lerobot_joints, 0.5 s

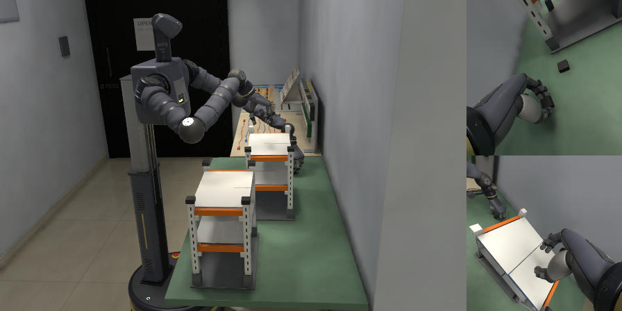R joints 67 40 -52 117 61 -88 35, 512 -104 394, -1 1 -100, 87 50 0, 40, tips 15 19 124, 23 74 125, 6 75 125, -10 40 66, -21 39 60. L joints 52 33 -78 44 116 -42 -74, 607 262 17, 0 0 -100, -52 86 1, 22, tips 15 -29 124, 24 -65 125, 6 -65 125, -10 -40 61, -21 -40 55. Torso joints 858. Base. Camera 843 -1792 903, -24 90 -36, 97 25 -4
{"right_j1.pos": 66.9, "right_j2.pos": 39.6, "right_j3.pos": -51.9, "right_j4.pos": 117.2, "right_j5.pos": 61.3, "right_j6.pos": -87.8, "right_j7.pos": 35.1, "right_grip.pos": 42, "right_thumb_x.pos": 15.1, "right_thumb_y.pos": 19.3, "right_thumb_z.pos": 124.1, "right_index_x.pos": 23.5, "right_index_y.pos": 73.9, "right_index_z.pos": 125.0, "right_middle_x.pos": 6.2, "right_middle_y.pos": 74.5, "right_middle_z.pos": 125.1, "right_ring_x.pos": -9.6, "right_ring_y.pos": 40.2, "right_ring_z.pos": 66.1, "right_little_x.pos": -21.4, "right_little_y.pos": 38.6, "right_little_z.pos": 60.0, "left_j1.pos": 52.4, "left_j2.pos": 33.5, "left_j3.pos": -78.4, "left_j4.pos": 43.7, "left_j5.pos": 116.0, "left_j6.pos": -42.4, "left_j7.pos": -74.4, "left_grip.pos": 23, "left_thumb_x.pos": 15.0, "left_thumb_y.pos": -28.5, "left_thumb_z.pos": 124.2, "left_index_x.pos": 24.1, "left_index_y.pos": -65.1, "left_index_z.pos": 125.4, "left_middle_x.pos": 6.0, "left_middle_y.pos": -65.4, "left_middle_z.pos": 125.3, "left_ring_x.pos": -9.7, "left_ring_y.pos": -39.9, "left_ring_z.pos": 60.8, "left_little_x.pos": -20.7, "left_little_y.pos": -39.5, "left_little_z.pos": 55.0, "t1.pos": 858.4, "forward.pos": 0.0, "left.pos": 0.0, "turn_left.pos": 0.0}

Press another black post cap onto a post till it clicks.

{"right_j1.pos": 66.9, "right_j2.pos": 39.6, "right_j3.pos": -51.9, "right_j4.pos": 117.3, "right_j5.pos": 61.3, "right_j6.pos": -87.8, "right_j7.pos": 35.1, "right_grip.pos": 41, "right_thumb_x.pos": 14.9, "right_thumb_y.pos": 19.1, "right_thumb_z.pos": 124.0, "right_index_x.pos": 23.5, "right_index_y.pos": 73.8, "right_index_z.pos": 125.1, "right_middle_x.pos": 7.0, "right_middle_y.pos": 74.4, "right_middle_z.pos": 125.0, "right_ring_x.pos": -9.7, "right_ring_y.pos": 40.2, "right_ring_z.pos": 65.8, "right_little_x.pos": -21.2, "right_little_y.pos": 38.6, "right_little_z.pos": 60.1, "left_j1.pos": 52.7, "left_j2.pos": 34.0, "left_j3.pos": -78.6, "left_j4.pos": 44.8, "left_j5.pos": 115.6, "left_j6.pos": -42.3, "left_j7.pos": -73.5, "left_grip.pos": 7, "left_thumb_x.pos": 17.1, "left_thumb_y.pos": -47.8, "left_thumb_z.pos": 118.0, "left_index_x.pos": 22.6, "left_index_y.pos": -55.3, "left_index_z.pos": 122.5, "left_middle_x.pos": 6.1, "left_middle_y.pos": -55.4, "left_middle_z.pos": 121.3, "left_ring_x.pos": -9.6, "left_ring_y.pos": -40.8, "left_ring_z.pos": 57.5, "left_little_x.pos": -21.1, "left_little_y.pos": -40.6, "left_little_z.pos": 52.0, "t1.pos": 858.4, "forward.pos": 0.0, "left.pos": 0.0, "turn_left.pos": 0.0}
